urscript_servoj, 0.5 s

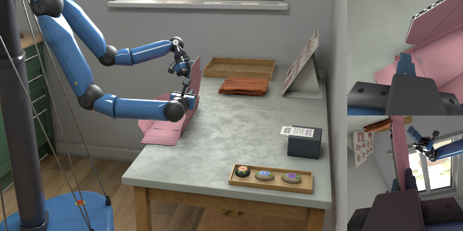R joints 22 15 75 88 -87 95, 589 -181 922, 42 91 -3, -90 42 9, 7. L joints -1 28 75 33 -84 -54, 660 79 859, 28 -55 -79, -85 -52 7, 0. Torso joints 641. Base. Camera 269 -1942 1530, 13 92 -37, 99 -15 -3
servoj([0.3843, 0.2655, 1.3083, 1.5446, -1.5236, 1.6618]) # right
rq_move(237) # right
servoj([-0.0261, 0.4809, 1.3144, 0.5808, -1.4611, -0.9343]) # left
rq_move(255) # left
set_torso([0.641])
set_base([0.000, 0.000, 0.0000])

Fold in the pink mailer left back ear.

servoj([0.3823, 0.2673, 1.3153, 1.5268, -1.5237, 1.6695]) # right
rq_move(254) # right
servoj([-0.0138, 0.6866, 0.7589, 0.8122, -1.1582, -1.3561]) # left
set_base([0.000, 0.000, 0.0001])
